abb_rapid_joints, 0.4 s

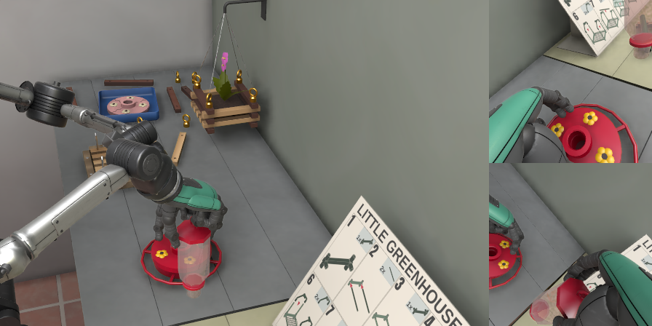R joints 133 90 -113 122 -93 64 -163, 461 -318 214, -1 2 -100, 96 29 0, 47, tips 15 16 124, 24 77 125, 6 80 125, -10 43 56, -22 41 51. L joints 65 16 -70 94 48 -59 43, 490 -139 62, -15 -27 -95, -83 55 -3, 78, tips 15 0 125, 23 -93 125, 6 -93 125, -10 -41 65, -22 -40 57. Torso joints 230. Base. Camera 233 -1127 881, 31 79 -53, 93 -36 2
T_ROB_R: MoveAbsJ [132.8,90.4,-113.4,121.9,-93.0,63.7,-163.2], vmax, fine, tool0;
T_ROB_R: g_MoveTo 47.3;
T_ROB_R: Set_thumb [14.9,16.3,124.3];
T_ROB_R: Set_index [24.2,76.9,125.3];
T_ROB_R: Set_middle [6.2,80.2,125.2];
T_ROB_R: Set_ring [-10.0,43.2,55.9];
T_ROB_R: Set_little [-21.5,41.4,51.2];
T_ROB_L: MoveAbsJ [64.9,16.4,-69.8,93.6,48.0,-59.3,42.9], vmax, fine, tool0;
T_ROB_L: g_MoveTo 77.8;
T_ROB_L: Set_thumb [14.7,-0.1,124.6];
T_ROB_L: Set_index [23.3,-92.6,125.4];
T_ROB_L: Set_middle [6.2,-93.1,125.4];
T_ROB_L: Set_ring [-10.0,-40.8,64.7];
T_ROB_L: Set_little [-22.0,-39.9,57.1];
Set_torso [229.6];
Set_base [0.0,0.0,0.0];

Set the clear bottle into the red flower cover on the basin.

T_ROB_R: MoveAbsJ [128.8,78.4,-111.9,122.4,-91.1,58.3,-162.1], vmax, fine, tool0;
T_ROB_R: g_MoveTo 32.2;
T_ROB_R: Set_thumb [16.8,45.2,117.3];
T_ROB_R: Set_index [22.4,63.1,122.6];
T_ROB_R: Set_middle [6.2,65.9,121.4];
T_ROB_R: Set_ring [-10.1,43.5,55.7];
T_ROB_R: Set_little [-21.1,41.4,51.2];
T_ROB_L: MoveAbsJ [58.2,20.0,-63.8,91.3,61.9,-48.6,35.6], vmax, fine, tool0;
T_ROB_L: g_MoveTo 77.9;
T_ROB_L: Set_thumb [14.8,-0.2,124.6];
T_ROB_L: Set_index [23.3,-92.8,125.3];
T_ROB_L: Set_middle [6.2,-93.3,125.4];
T_ROB_L: Set_ring [-10.0,-39.8,65.9];
T_ROB_L: Set_little [-21.2,-39.2,59.2];
Set_base [-0.2,-0.1,0.0];
